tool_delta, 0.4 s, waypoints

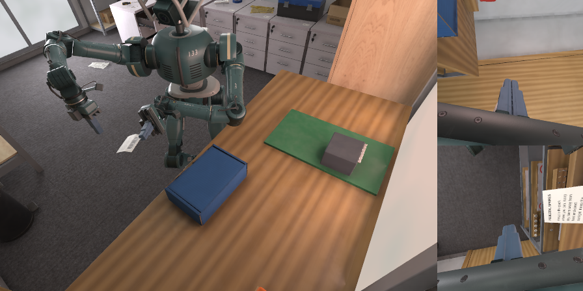R -470 592 641, 16 98 -8, 87 -18 -45, 0. L -292 582 590, -12 -13 -98, -28 -95 16, 0. Base. Camera 1587, -4 74 67, 100 6 0

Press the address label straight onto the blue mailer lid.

R500500500 L500500500500500500501 B505459559
